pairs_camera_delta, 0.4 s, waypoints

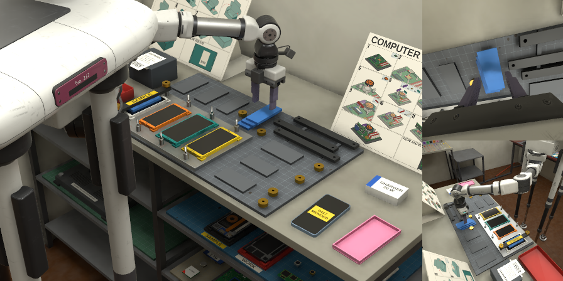R 153 -113 2028, 1 84 54, 72 37 -59, 54. Base. Camera 1929, -2 -84 -54

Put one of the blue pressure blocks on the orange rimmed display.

position x=+1 y=+27 z=+20 rotation rx=+0.4 ry=+0.0 rz=-0.9 | base forward=+0 left=+0 turn_left=+0.0
